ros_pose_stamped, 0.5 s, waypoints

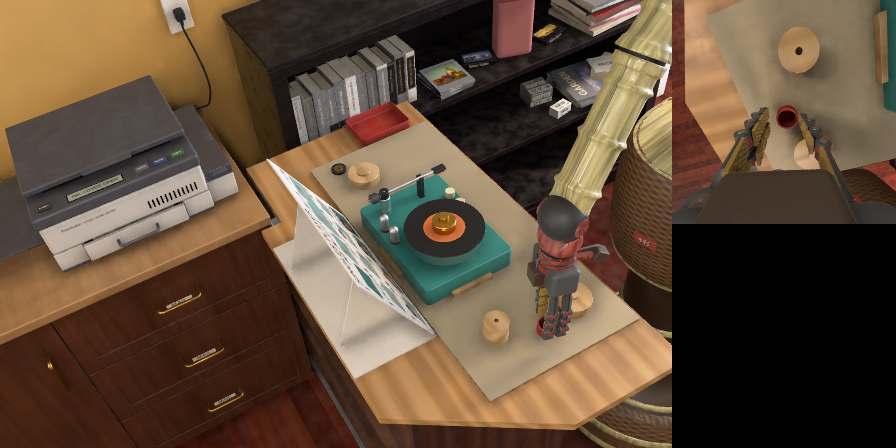R 581 55 61, 1 0 -100, -40 -92 -1, 48. Camera 1277 581 1207, -33 -63 -71, -81 57 -13
pose: {position: {x: 0.5815, y: 0.0552, z: 0.0606}, orientation: {x: -0.979, y: 0.204, z: -0.004, w: 0.002}}
gripper: {position: 0.0477}

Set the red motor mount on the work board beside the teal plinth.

pose: {position: {x: 0.5811, y: 0.0551, z: 0.0573}, orientation: {x: -0.979, y: 0.204, z: -0.004, w: 0.001}}
